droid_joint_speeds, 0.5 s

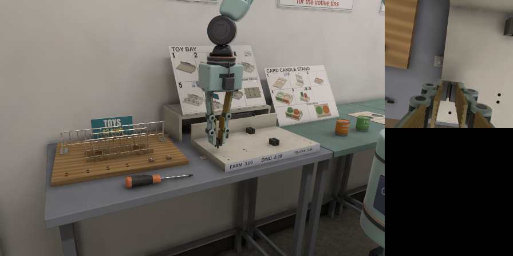R joints 36 31 122 1 26 54, 544 -373 91, 2 0 -100, -100 2 -2, 22. Torso joints 126. Base. Camera 1006 392 411, -41 -86 -31, -90 43 0

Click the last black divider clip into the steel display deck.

[0.14, -0.11, 0.34, -0.02, -0.23, -0.15, 1.00, 0.000, 0.000, 0.000, 0.000]
